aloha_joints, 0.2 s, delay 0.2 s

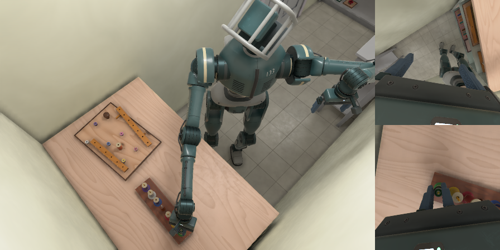R joints 63 12 -15 25 12 -66 -162, 705 -344 102, 36 -14 -92, -35 -94 0, 19. L joints 127 68 -83 123 -54 115 -117, 289 279 455, 0 0 -100, 0 -100 0, 110. Torso joints 508. Base. Camera 828 -302 1421, -45 0 -89, 3 100 -1
[2.212, 1.193, -1.452, 2.139, -0.941, 2.013, -2.034, 1.00, 1.107, 0.204, -0.262, 0.441, 0.205, -1.150, -2.831, 0.17, 0.508, 0.000, 0.000, 0.000]

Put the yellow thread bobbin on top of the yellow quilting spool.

[2.212, 1.193, -1.452, 2.139, -0.941, 2.013, -2.034, 1.00, 1.099, 0.207, -0.262, 0.460, 0.206, -1.161, -2.829, 0.27, 0.508, 0.000, 0.000, 0.000]
